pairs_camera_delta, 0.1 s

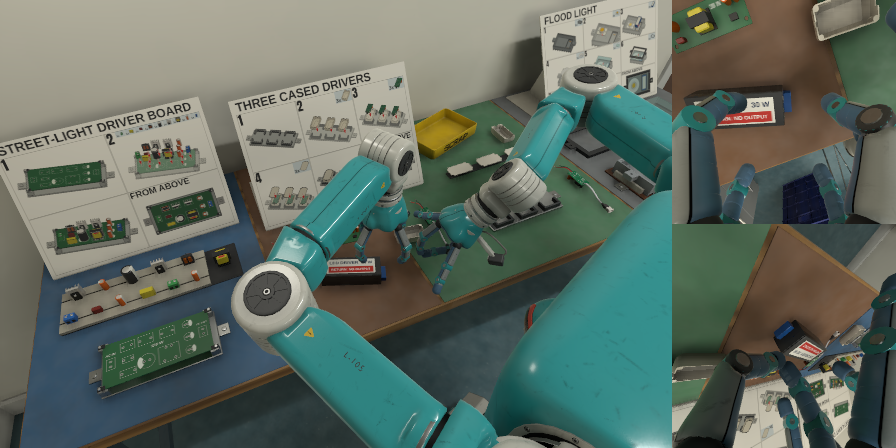R 171 54 800, -60 55 57, -79 -37 -48, 0, tips 0 -8 121, 93 0 111, 0 3 121, -93 0 111. L 90 38 791, 5 68 73, 75 -51 42, 85, tips 0 49 123, 49 0 123, 0 -49 123, -49 0 123. Base. Camera 713, -5 -68 -73

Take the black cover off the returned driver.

R: position x=+0 y=+0 z=+0 thumb thumb_x=+0 thumb_y=+2 thumb_z=+0 index index_x=-4 index_y=+0 index_z=+3 middle middle_x=+0 middle_y=-1 middle_z=+0 ring ring_x=+4 ring_y=+0 ring_z=+3 | L: position x=+0 y=+0 z=+0 grip=+1 thumb thumb_x=+0 thumb_y=+0 thumb_z=+0 index index_x=+0 index_y=+0 index_z=+0 middle middle_x=+0 middle_y=+0 middle_z=+0 ring ring_x=+0 ring_y=+0 ring_z=+0 | base forward=+23 left=-3 turn_left=+4.1
